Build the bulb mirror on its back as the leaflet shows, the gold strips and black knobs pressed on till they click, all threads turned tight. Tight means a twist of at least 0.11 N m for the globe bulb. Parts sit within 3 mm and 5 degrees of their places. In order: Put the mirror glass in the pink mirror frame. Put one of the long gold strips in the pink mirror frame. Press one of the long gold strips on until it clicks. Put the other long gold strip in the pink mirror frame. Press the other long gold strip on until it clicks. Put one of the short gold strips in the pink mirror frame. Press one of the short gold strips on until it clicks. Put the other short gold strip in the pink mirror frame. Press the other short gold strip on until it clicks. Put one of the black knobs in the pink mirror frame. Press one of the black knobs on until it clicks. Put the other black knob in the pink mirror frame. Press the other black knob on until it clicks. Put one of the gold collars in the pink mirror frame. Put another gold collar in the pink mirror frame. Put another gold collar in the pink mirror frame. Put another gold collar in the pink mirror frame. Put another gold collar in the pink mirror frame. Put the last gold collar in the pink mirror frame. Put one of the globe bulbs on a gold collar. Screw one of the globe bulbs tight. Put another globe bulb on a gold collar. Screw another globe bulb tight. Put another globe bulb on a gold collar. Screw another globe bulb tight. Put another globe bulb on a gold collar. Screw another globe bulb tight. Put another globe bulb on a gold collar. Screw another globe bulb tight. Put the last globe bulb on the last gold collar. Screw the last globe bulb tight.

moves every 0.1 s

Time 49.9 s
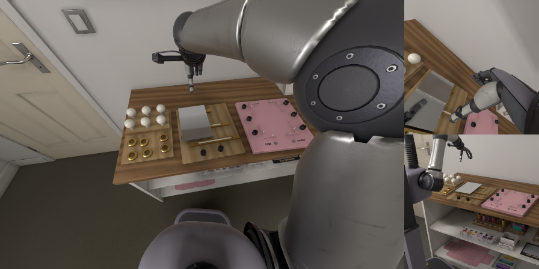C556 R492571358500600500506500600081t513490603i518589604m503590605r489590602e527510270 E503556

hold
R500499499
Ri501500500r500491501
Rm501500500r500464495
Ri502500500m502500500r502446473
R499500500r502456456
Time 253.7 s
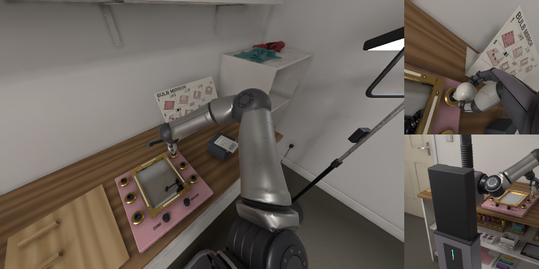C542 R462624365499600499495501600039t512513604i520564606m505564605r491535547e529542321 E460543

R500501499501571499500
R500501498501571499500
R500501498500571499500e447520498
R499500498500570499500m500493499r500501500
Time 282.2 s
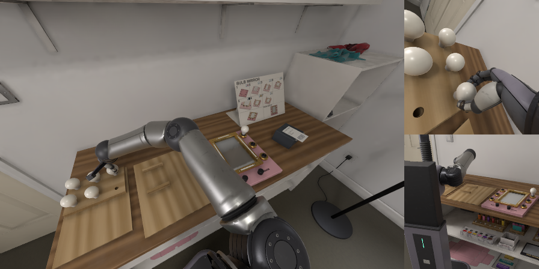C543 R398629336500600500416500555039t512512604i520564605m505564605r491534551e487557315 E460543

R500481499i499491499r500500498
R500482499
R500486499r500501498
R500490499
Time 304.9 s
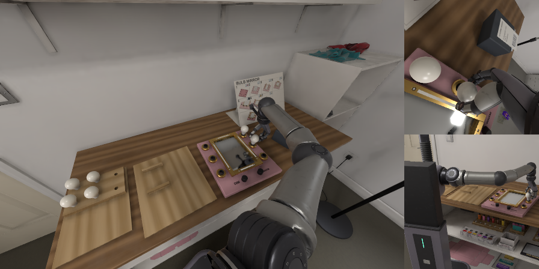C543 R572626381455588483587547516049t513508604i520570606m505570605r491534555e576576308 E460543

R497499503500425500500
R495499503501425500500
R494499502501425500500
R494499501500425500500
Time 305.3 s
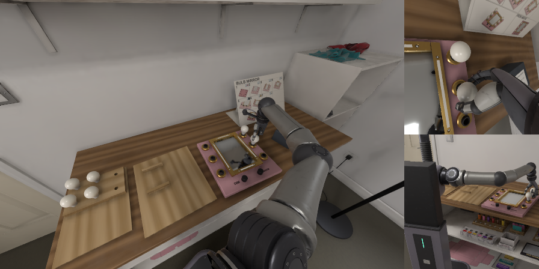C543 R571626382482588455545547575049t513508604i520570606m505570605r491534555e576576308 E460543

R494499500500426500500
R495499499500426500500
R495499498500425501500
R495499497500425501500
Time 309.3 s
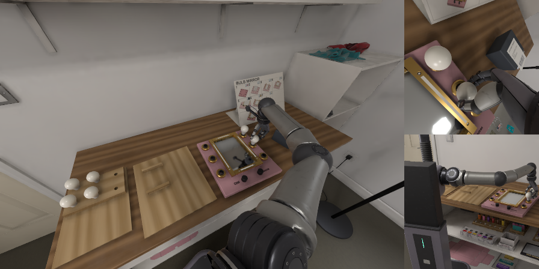C543 R572627381458588478584547526039t513513604i520564605m505565605r491536547e576576308 E460543

R500499493500574499500
R499499493500574500500
R498499493500574500500
R497499494500573500500
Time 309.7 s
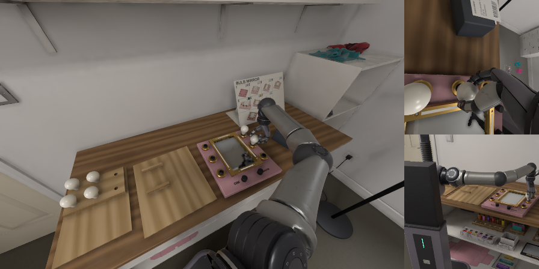C543 R572627381455588517576547456039t511513604i520564605m505565605r491536547e576576308 E460543

R496498494500565499500
R496498495499554499500
R496498497499536500500
Rt509515498r500501500
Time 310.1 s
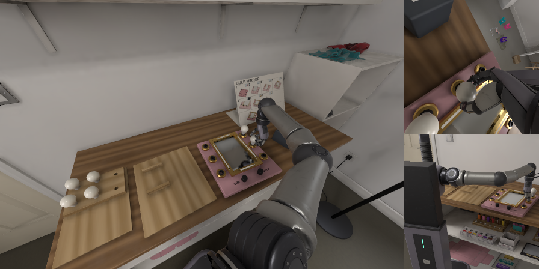C543 R572627381472588537542546422038t506514604i521564605m505564605r491536547e576576308 E460543

Rt512515498
R499499499500503500500
Rt513515498
hold
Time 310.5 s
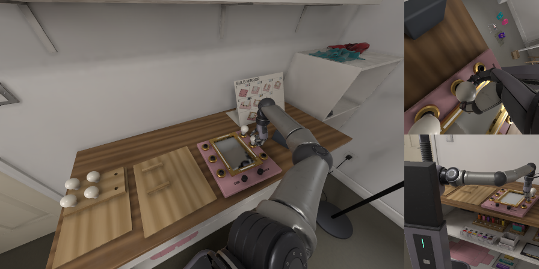C542 R572627381473588538539546420038t507514604i521564605m505564605r491536547e576576308 E460543

R500499500t514515498
Rt507508499i499495499m500496499
R500499500500502500500t499500500i500499500m501500500
R500499500500503500500t498499500i500501500m500501500
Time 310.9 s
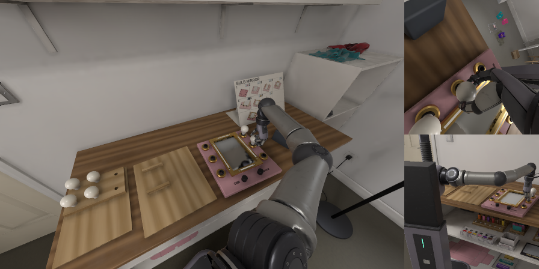C542 R572627381473588539538546420040t508512604i521565605m505565605r491536547e576576308 E460543

R499499499500503500500t498498500i500503500m500502500
R500496499500497500500t500499500i500501500
R501491498500486500500t500498500i500502500m500502500
R502486498500475500500t502492500i499507500m500508500r500499503
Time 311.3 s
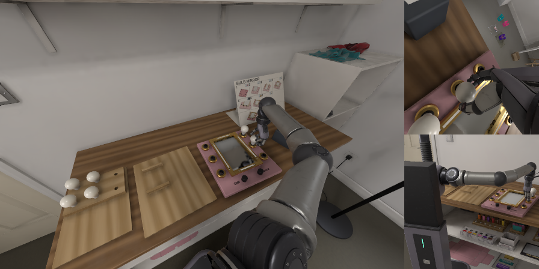C543 R572626380471588537543546423045t507511604i521568605m505568605r491536547e576576308 E460543

R502481498500466500500t504493500r500499504
R503478498500461500500t504495500m500505500r500499504
R502476498500459500500t503498500i499502500r500499504
R498477496500458500500t502499500r500499504
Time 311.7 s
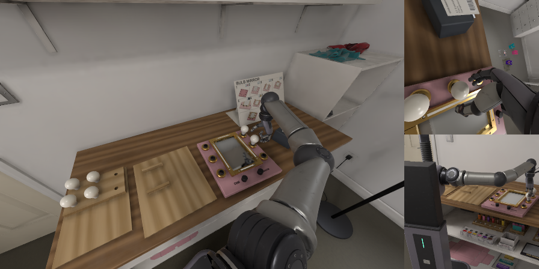C543 R572619380458588521571547448057t511505604i520574605m505574605r491535552e577576307 E460543

R490479493500457499500
R478482490501457498500t501500500r500499502
R465486486502457498500
R452491482503458497500e505516492
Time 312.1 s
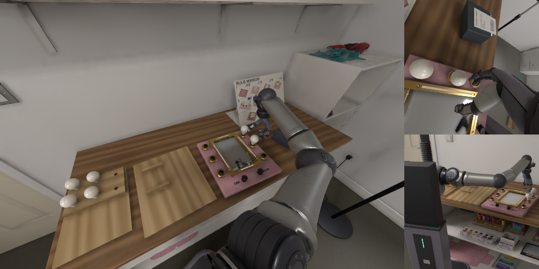C543 R565613376454589500588545488057t512504604i520574605m505574605r491534555e578578306 E460543

R441495479504458497500
R434497477504459497500
R431498476504459497500
R430499475504459496500
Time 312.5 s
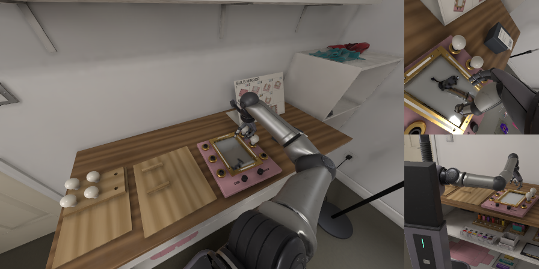C542 R544612368462591485585541532057t512504604i520574605m505574605r491534555e579582304 E460543

R430499475505459496500
R430499475504459497500
R429499474504459497500
R429500474504459498500
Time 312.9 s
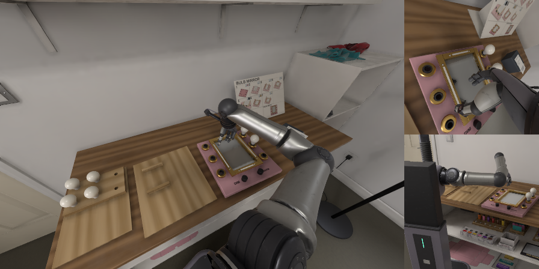C542 R522612360476594475563535569057t512504604i520574605m505574605r491534555e577577307 E460543

R429500474504459498500
R429500474504459499500
R429500473505459499500
R429499473505459500500
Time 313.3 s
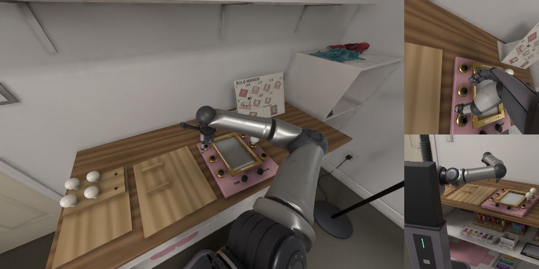C543 R500612352491596472526529592057t512504604i520574605m505574605r491534555e570566313 E460543

R429500473505460501500
R429500473504460501500
R429500473504459502500
R428499473504459503500
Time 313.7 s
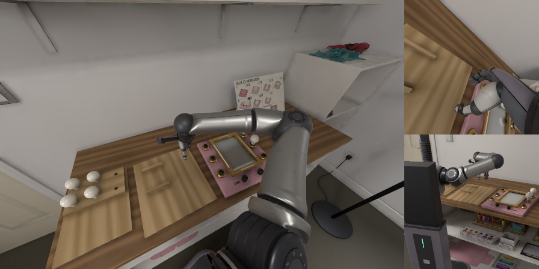C542 R478612344503597475482525595057t512504604i520574605m505574605r491534555e558555319 E460543

R428499473504459503500e453481513
R429500472504459504500
R429500472503459504500
R429500472503459505500
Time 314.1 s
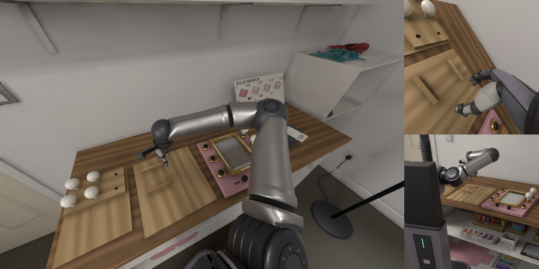C542 R456613335510598483440520578057t512504604i520574605m505574605r491534555e542549323 E460543

R429499473503459506500e450499507
R429499473503459507500e450505506
R430500473502459507500e449509504
R430500473502459507500e448513502
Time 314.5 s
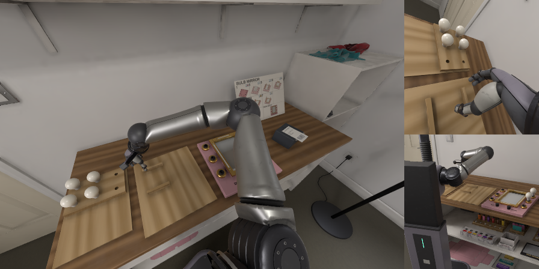C542 R434613327511599490411514543057t512504604i520574605m505574605r491534555e526549325 E460543

R430499473502460507500e446519500
R429499473502460507500e445526498
R430499472501459507500
R431500472501459507500
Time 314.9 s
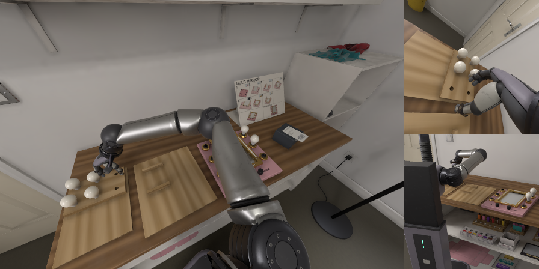C543 R411613319507600496400507499057t512504604i520574605m505574605r491534555e508556324 E460543

R432501473502459507500
R439506475502463507500
R451514479501470506500
R467520485501479505500
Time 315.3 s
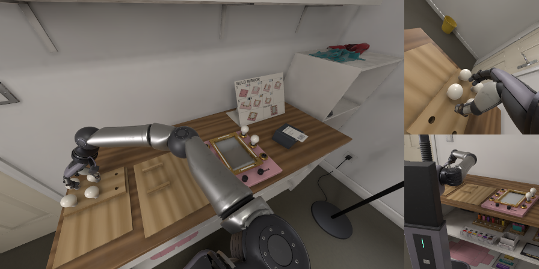C542 R392616312502600499408501460057t512504604i520574605m505574605r491534555e487567317 E460543

R482521492
R493517496
R498512498
hold
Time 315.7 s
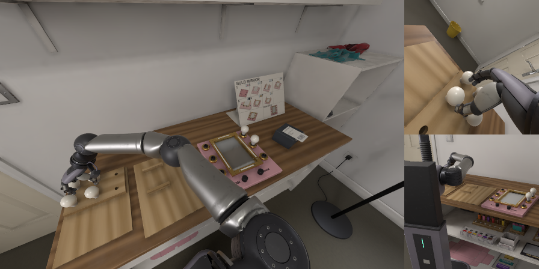C542 R389621310500600500411499454057t512504604i520574605m505574605r491534555e482572313 E460543

hold
hold
R501500499
hold
hold
